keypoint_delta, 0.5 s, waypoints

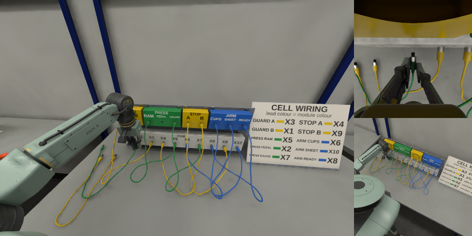R -200 389 457, 2 98 22, 100 0 -10, 14. Base. Camera 482, 0 46 89, 100 0 0

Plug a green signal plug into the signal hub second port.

R501500513514500499486500502 B500500500
